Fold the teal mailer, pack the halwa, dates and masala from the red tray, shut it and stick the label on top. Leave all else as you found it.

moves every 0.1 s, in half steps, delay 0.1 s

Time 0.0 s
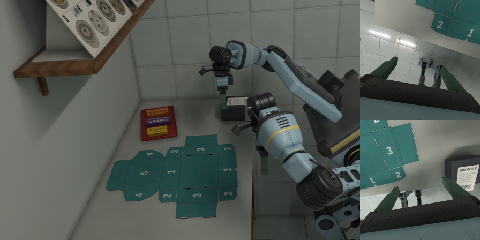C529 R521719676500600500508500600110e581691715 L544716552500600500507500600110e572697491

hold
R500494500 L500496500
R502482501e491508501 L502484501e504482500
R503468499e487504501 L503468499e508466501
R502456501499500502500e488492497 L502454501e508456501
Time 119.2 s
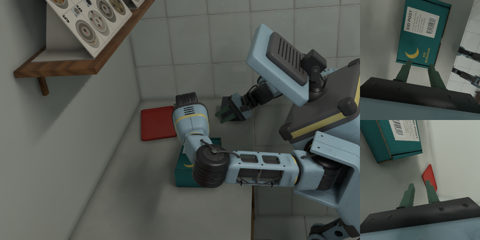C529 R513729660414550513451413508029e609701711 L487719590504597524599500484044e500680503

hold
hold
hold
hold
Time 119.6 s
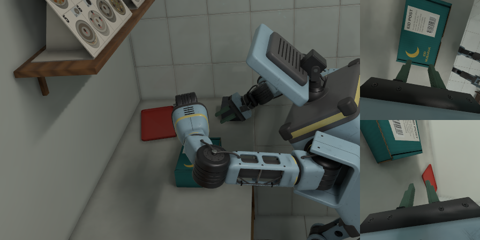C529 R513729660414550513451413508029e609701711 L487719590504597523599500484044e500680503

hold
hold
hold
hold
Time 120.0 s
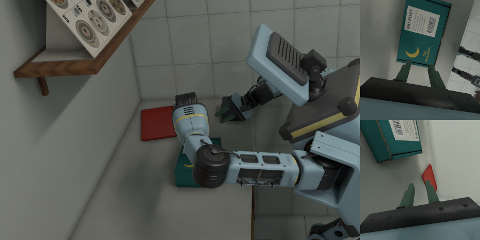C529 R513729660414550513451413508029e609701711 L487719590504597523599500484044e500680503

hold
hold
hold
hold
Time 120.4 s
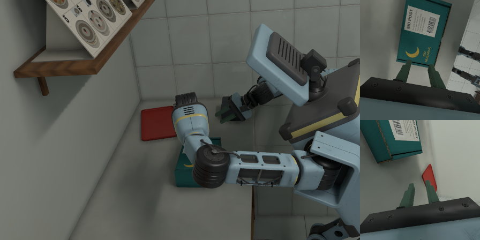C529 R513729660414550513451413508029e609701711 L487719590504597523599500484044e500680503

done
